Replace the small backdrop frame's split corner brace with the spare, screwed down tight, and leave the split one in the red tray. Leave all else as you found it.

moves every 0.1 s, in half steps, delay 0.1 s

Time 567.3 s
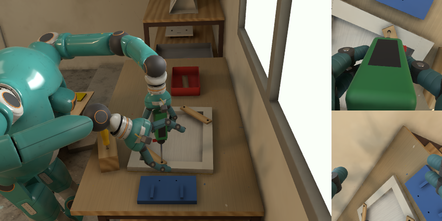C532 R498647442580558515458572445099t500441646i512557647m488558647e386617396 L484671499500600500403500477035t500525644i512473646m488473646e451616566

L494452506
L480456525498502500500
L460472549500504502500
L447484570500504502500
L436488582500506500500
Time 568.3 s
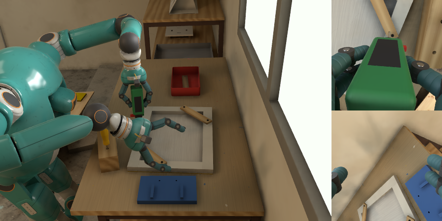C532 R498647442580558515458573445099t500441646i512557647m488558647e386617396 L461660529501600499401501484035t500525644i512473646m488473646e453609604

L491526509502500502500
L498520500
hold
hold
hold
L502504500
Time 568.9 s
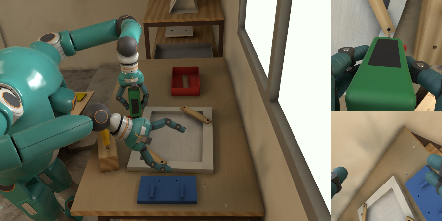C532 R498647442580558515458572445099t500441646i512557647m488558647e386617396 L460664530500600500401500484035t500525644i512473646m488473646e453611605

L502514498
L502524496
L500530498
L500530500
L500532502t500468486i500529490m500529490
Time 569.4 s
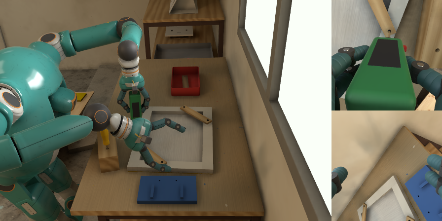C532 R498647442580558515458572445099t500441646i512557647m488558647e386617396 L461668530500600500401500484035t500525643i512473646m488473646e454614605

L500530502
L500524504
L500520504
L500518504
hold
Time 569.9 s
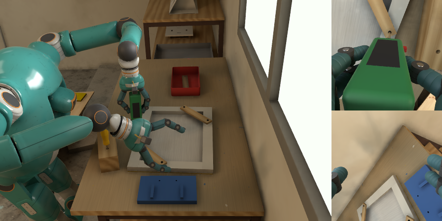C532 R498648442580558515458572445099t500441646i512557647m488558647e386617396 L461669530501600500401500484035t500525643i512473646m488473646e454614605

L498516502
hold
hold
hold
L500516502
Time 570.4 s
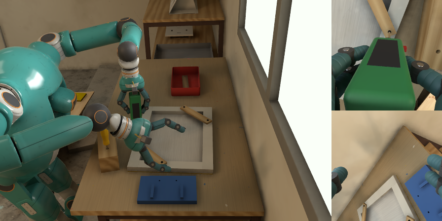C532 R498647442580558515458572445099t500441646i512557647m488558647e386617396 L461669530500600500401500484035t500525643i512473646m488473646e454614605

hold
L500516502
hold
L500516502
L498516502
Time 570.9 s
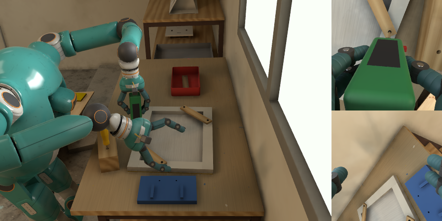C532 R498647442580558515458572445099t500441646i512557647m488558647e386617396 L461670530500600500401500484035t500525643i512473646m488473646e454615605

L498516502
L500516502
L500516502
hold
hold
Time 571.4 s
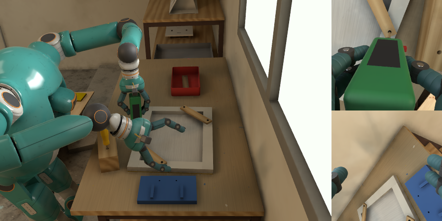C532 R498647442580558515458572445099t500441646i512557647m488558647e386617396 L461670530501600500401501484035t500525643i512473646m488473646e454615605

hold
hold
L500516502
hold
hold
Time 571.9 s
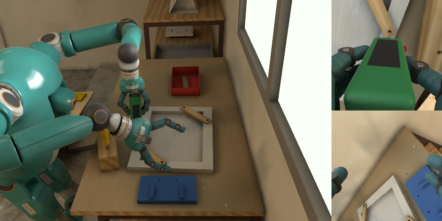C532 R498647442580558515458572445099t500441646i512557647m488558647e386617396 L461671530501600500401501483035t500525643i512472646m488473646e454615605

hold
hold
hold
L498512502502498502500
L498506502502492502500
